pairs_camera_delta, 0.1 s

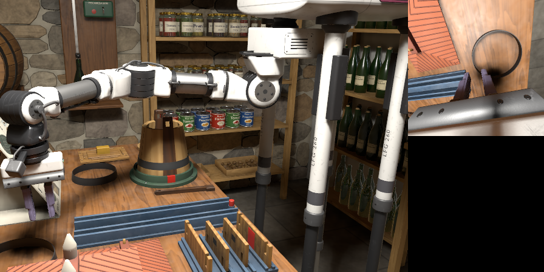R -340 159 775, 3 95 30, -94 13 -31, 26. Base. Camera 502, 2 -96 -29

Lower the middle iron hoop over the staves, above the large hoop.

position x=+2 y=+17 z=+6 rotation rx=+1.6 ry=+1.2 rz=-4.0
